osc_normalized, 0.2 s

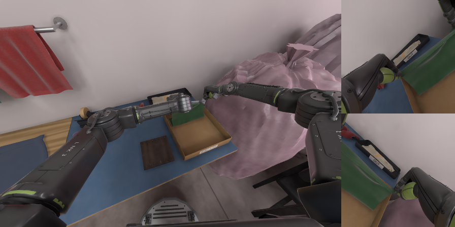R 691 -267 942, 24 9 -97, 85 46 25, 0, tips 8 43 123, 17 46 124, 6 45 62, -10 43 56, -22 42 51. L 609 -59 944, 24 9 -97, -96 -15 -25, 0, tips 8 -45 124, 17 -48 125, 6 -46 63, -10 -43 56, -22 -42 51. Base. Head -3 46. Camera 106 -7 1423, 69 -3 -72, -5 -100 0

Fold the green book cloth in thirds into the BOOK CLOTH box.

[0.071, 0.028, -0.052, 0.003, 0.006, -0.012, 1.00, 0.000, 0.000, 0.000, 0.000, 0.000, 0.000, 0.000, 0.000, 0.000, 0.000, 0.000, 0.000, 0.000, 0.000, 0.000, 0.074, 0.026, -0.045, 0.004, 0.006, -0.007, 1.00, 0.000, 0.000, 0.000, 0.000, 0.000, 0.000, 0.000, 0.000, 0.000, 0.000, 0.000, 0.000, 0.000, 0.000, 0.000, 0.000, 0.000, 0.000, 0.000, 0.000]
